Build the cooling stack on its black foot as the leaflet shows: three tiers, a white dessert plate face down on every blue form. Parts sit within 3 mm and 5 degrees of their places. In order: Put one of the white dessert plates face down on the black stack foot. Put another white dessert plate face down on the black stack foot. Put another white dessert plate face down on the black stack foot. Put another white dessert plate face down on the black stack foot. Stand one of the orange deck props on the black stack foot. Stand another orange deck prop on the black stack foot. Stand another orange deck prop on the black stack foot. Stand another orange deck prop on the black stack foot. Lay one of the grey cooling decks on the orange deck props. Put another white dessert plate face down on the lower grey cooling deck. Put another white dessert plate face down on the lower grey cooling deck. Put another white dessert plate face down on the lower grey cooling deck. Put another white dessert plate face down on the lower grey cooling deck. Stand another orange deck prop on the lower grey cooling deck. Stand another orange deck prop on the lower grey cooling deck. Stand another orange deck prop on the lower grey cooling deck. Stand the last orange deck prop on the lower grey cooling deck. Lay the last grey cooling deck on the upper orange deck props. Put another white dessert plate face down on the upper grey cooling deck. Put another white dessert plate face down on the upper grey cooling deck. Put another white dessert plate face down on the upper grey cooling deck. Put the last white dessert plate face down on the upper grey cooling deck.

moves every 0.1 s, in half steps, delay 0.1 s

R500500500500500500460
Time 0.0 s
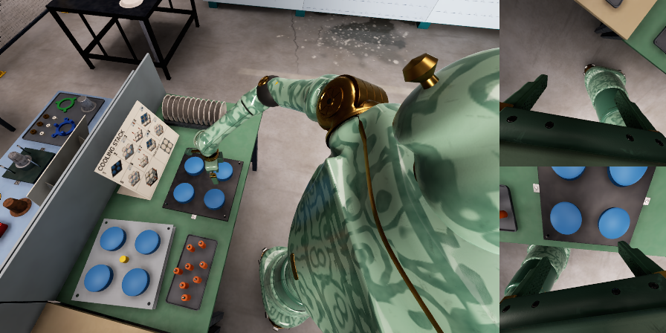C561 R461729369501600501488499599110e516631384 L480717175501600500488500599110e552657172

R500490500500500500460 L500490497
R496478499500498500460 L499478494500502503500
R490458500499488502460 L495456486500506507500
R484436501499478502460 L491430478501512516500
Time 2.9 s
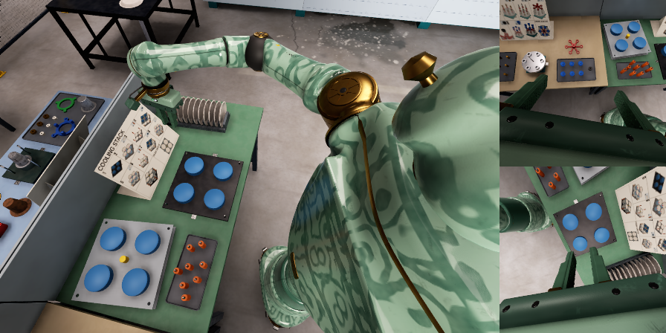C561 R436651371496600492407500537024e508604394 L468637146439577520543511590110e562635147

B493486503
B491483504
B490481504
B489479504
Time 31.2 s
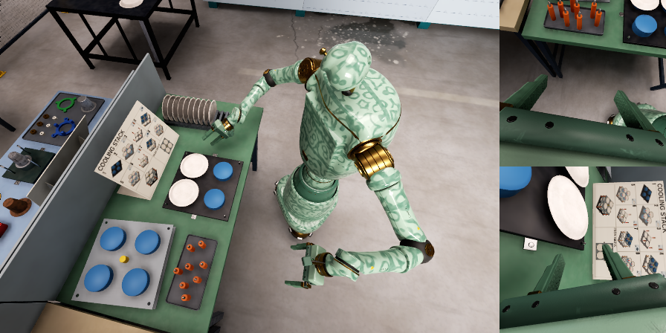C561 R439762433423549460451414489062e526724511 L532726272436577508525511596110e635707282

R500474556507512465500
R502474557505512466500
R501472558505514466500
R501474558504514465500
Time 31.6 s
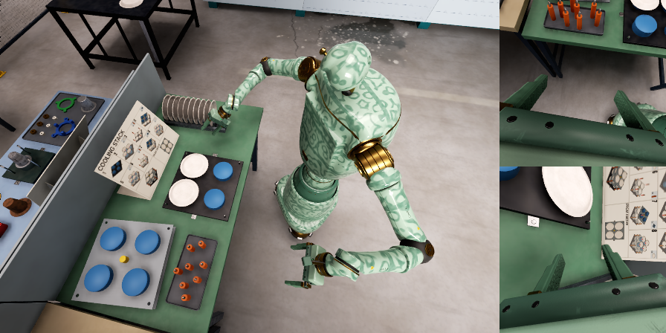C561 R440757445434569470430430492062e522711517 L532726272436577508525511596110e635707282

R504474558504514465500
R504474558505514466500
R504472558505514466500
R504472558505514466500
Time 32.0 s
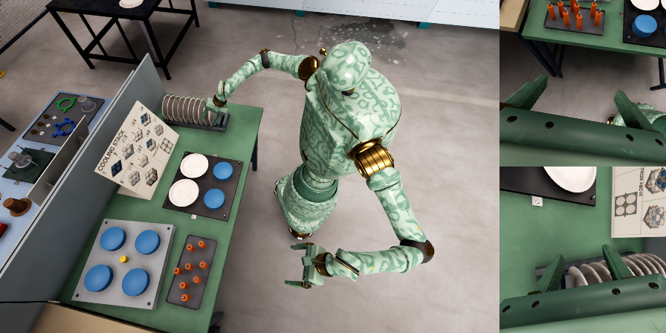C561 R441751460454586480412453499062e519700520 L533726272436577508525511596110e635707282

R505472556504514465500
R505474556504514465500
R504474558505514466500
R505474556505512466500
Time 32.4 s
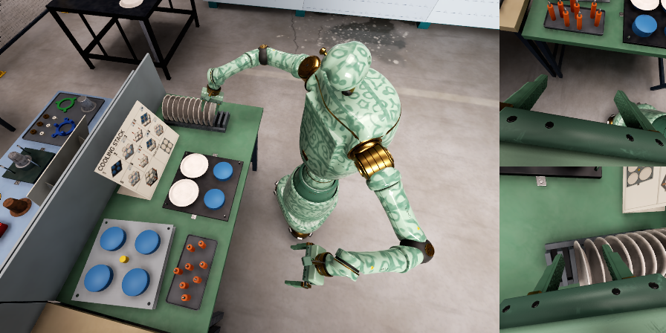C561 R442746471473595485404473507062e516697520 L532726272436577508525511596110e635707282

R505476556504512468500
R505478556505512471500
R503484545503508480500
R502492534503504490500
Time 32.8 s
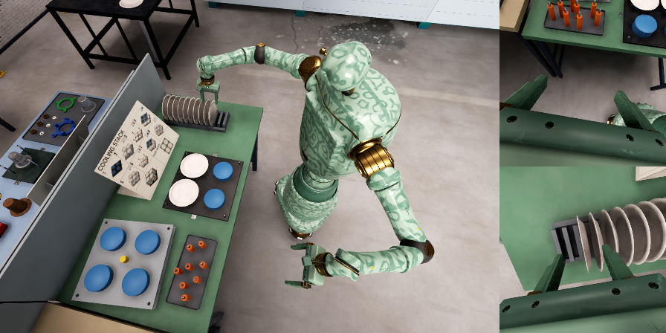C561 R443741483495599490401496516062e512693517 L532726272436577508525511596110e635707282

R500496520
hold
R500500500
hold
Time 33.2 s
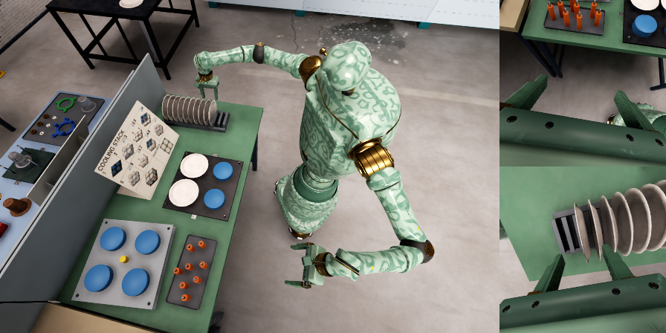C561 R443740488499600491402501518062e512692516 L532726272436577508525511596110e635707282

hold
hold
R501506498500500500462
R501516498
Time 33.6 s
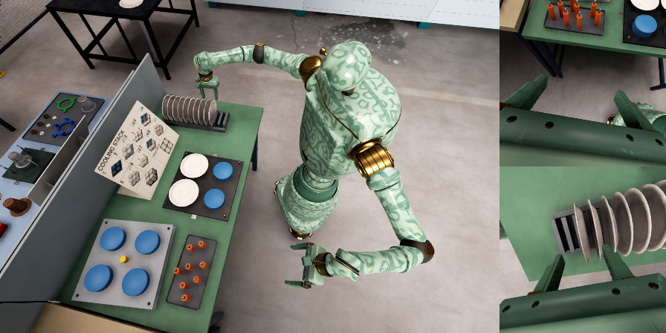C561 R443741488499600491402501518044e512692516 L532726272436577508526511596110e635707282

R501526498
R500530497
R500528497500502500500
R501524498
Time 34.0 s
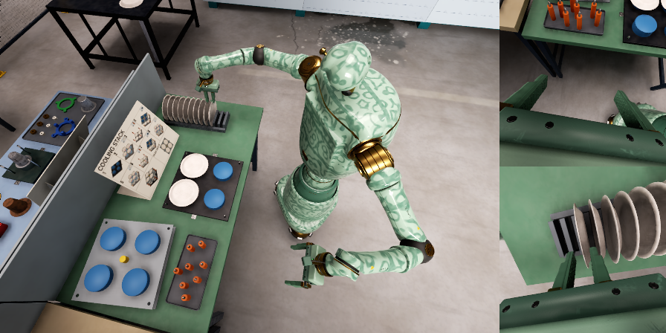C561 R443746487499600491402501518024e512694516 L532726272436577508526511596110e635707282

R501518498
R501514498
R500508500
R500502500
